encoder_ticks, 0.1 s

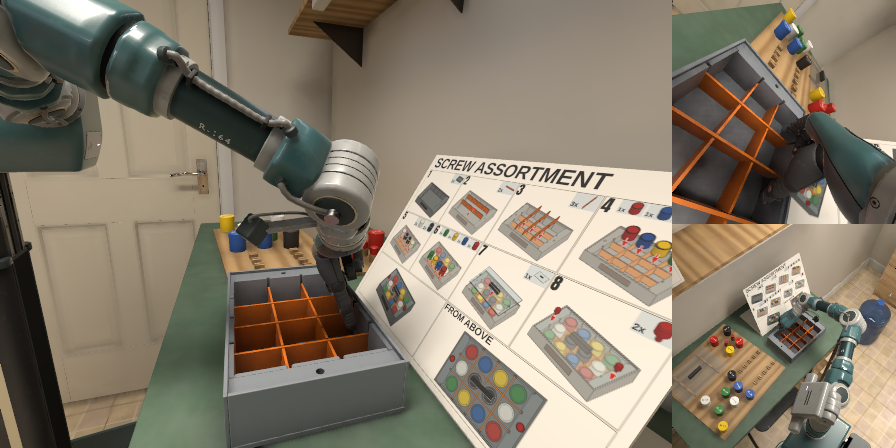R joints -63 106 28 69 158 -60 -123, 483 -483 929, 24 -2 -97, 18 98 2, 66, tips 15 -8 124, 15 101 125, 6 44 75, -10 40 66, -21 39 59. Torso joints 739. Base. Camera 283 -882 1162, 42 88 -25, 91 -42 3
1336,3257,2370,2830,3851,1364,649,66,15,-8,124,15,101,125,6,44,75,-10,40,66,-21,39,59,739,0,0,2048

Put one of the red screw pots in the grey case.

1379,3260,2335,2838,3851,1357,660,66,15,-8,125,15,101,125,6,44,74,-10,40,66,-21,39,59,739,0,0,2048
